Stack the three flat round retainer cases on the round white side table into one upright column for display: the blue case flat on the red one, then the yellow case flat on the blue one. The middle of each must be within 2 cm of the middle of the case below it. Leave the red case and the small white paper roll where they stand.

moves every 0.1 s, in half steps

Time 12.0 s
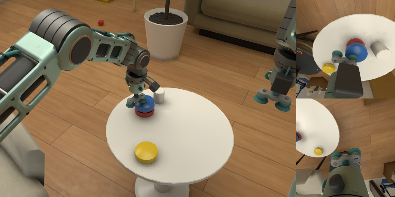C541 R575596356499600499586500449040e546526282 L496652418500600500588500548040e461558358

L508462416
L510476400
L511488394
L509500394
L509508394e510460451
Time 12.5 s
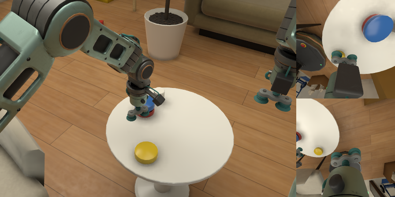C541 R575596356499600499586500449040e546526282 L498647393500600501588500548040e466541342

L511516396498500500500e495466471
L510524402e486476488
L506528424e494492497
L504530450e501504504
L502520476e501506506
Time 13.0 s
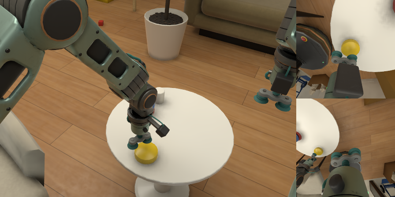C541 R575596356500600499586500449040e546526282 L499653371500600500588500548040e465536338

hold
hold
hold
L500526502500500500460
L497552504
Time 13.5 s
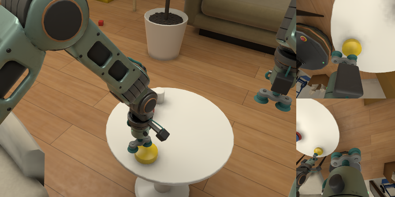C541 R575596356500600499586500449040e546526282 L499656370500600500588500548040e466538339

L498554502
L500538500
L500518500
hold
hold
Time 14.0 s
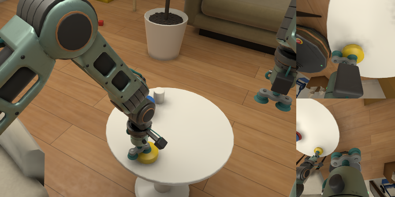C541 R575596356500600499586500449040e546526282 L499663371501600501588498548000e468543342

hold
L500494502
L499474508
L498446526
L498428546
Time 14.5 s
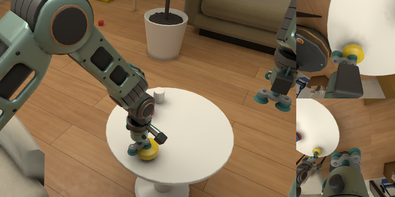C541 R575596356499600499586500449040e546526282 L499658373502600501588498548000e465539341

L497432566
L497446581
L495456588
L495464590
L495474592
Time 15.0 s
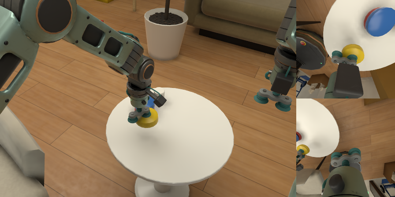C541 R575596356500600499586500449040e546526282 L499644394502600501588498548000e459538347

L494482596
L496490597
L495496592
L496506574
L497512552
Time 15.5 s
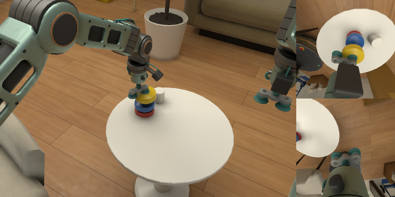C541 R575596356500600499586500449040e546526282 L498641416501600500588499548000e457551358

L500510526
hold
hold
L498498498497500506500
hold
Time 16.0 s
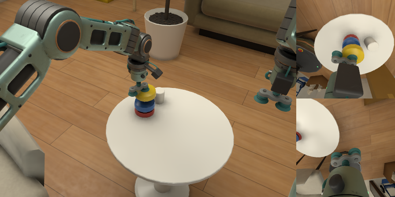C541 R575596356500600499586500449040e546526282 L498643421501600501588498548000e457554359

L500500500497500508500
hold
hold
L496516497495500505500
L497532495
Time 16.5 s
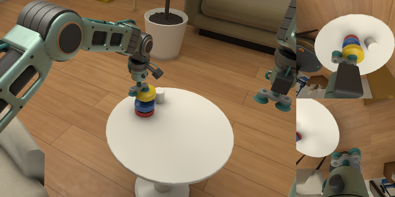C541 R575596356500600499586500449040e546526282 L498644421500600500588500548000e457556360

L497534495
L498524498500500500530
L498512498
hold
hold
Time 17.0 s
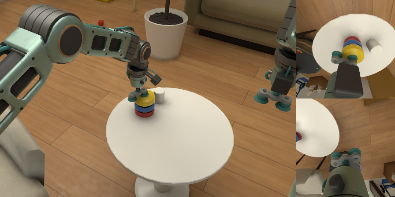C541 R575596356500600499586500449040e546526282 L497648421502600501588498548040e457558360

hold
hold
hold
hold
L498478500
